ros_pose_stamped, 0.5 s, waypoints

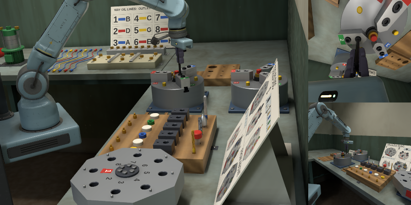R 585 -192 186, 0 0 -100, 1 100 0, 7. Base. Camera -163 -1643 622, 37 86 -35, 90 -42 -9
pose: {position: {x: 0.5851, y: -0.1917, z: 0.1863}, orientation: {x: 0.004, y: 1.000, z: -0.002, w: 0.002}}
gripper: {position: 0.0074}
base: {forward: 0.0000, left: 0.0000, turn_left: 0.000}

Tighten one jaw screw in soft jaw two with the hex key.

pose: {position: {x: 0.5855, y: -0.1971, z: 0.1851}, orientation: {x: 0.530, y: 0.848, z: 0.001, w: -0.002}}
gripper: {position: 0.0000}
base: {forward: -0.0003, left: -0.0003, turn_left: 0.000}
